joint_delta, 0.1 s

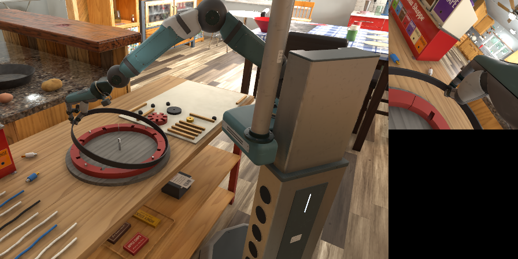R joints -69 47 84 -5 0, 312 691 132, 11 27 -96, 34 89 29, 0, tips 15 40 124, 17 51 125, 6 45 63. Torso joints 635. Base. Camera -662 643 617, 80 -34 -49, -37 -93 5

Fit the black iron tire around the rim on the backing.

R500546433569501500t507541474i508463477m500500500 B500500500
